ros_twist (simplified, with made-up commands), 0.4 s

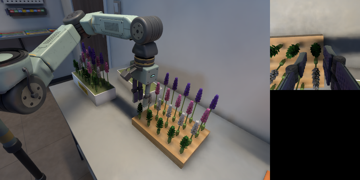R 570 -147 141, 0 0 -100, -2 100 0, 31. Base. Camera 297 -447 461, 51 64 -56, 79 -61 2

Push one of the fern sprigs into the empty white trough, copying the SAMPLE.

twist: {linear: {x: 0.000, y: 0.000, z: -0.053}, angular: {x: 0.00, y: 0.00, z: 0.00}}
gripper: {position: 0.031}
cmd_vel: {linear: {x: 0.000, y: 0.000}, angular: {z: 0.000}}
